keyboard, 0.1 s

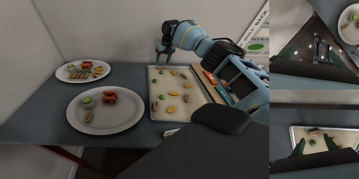R 190 365 621, -1 100 0, 98 1 22, 64. L -353 114 2, 1 100 0, 85 0 53, 110. Base. Head -32 45. Camera 424, 0 71 70, 100 0 0

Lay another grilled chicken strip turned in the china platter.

R> f9 w1
